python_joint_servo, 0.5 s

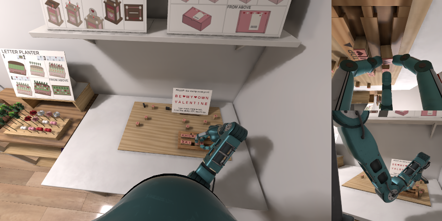R joints 39 22 104 25 -102 -169, 442 -162 69, -2 50 -87, -86 43 27, 25, tips 0 -17 152, 17 10 153, -22 13 153. Torso joints 614. Base. Camera 106 7 725, 64 6 -76, 9 -100 0
arm.servo_j([0.677, 0.381, 1.810, 0.438, -1.772, -2.956])
arm.gripper.move(0.025)
arm.move_thumb(0.000, -0.017, 0.152)
arm.move_index(0.017, 0.010, 0.153)
arm.move_middle(-0.022, 0.013, 0.153)
torso.move(0.614)
base.move(0.000, 0.000, 0.000)

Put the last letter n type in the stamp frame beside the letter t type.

arm.servo_j([0.629, 0.411, 1.754, 0.378, -1.803, -2.929])
arm.gripper.move(0.010)
arm.move_thumb(0.000, -0.013, 0.150)
arm.move_index(0.010, 0.006, 0.150)
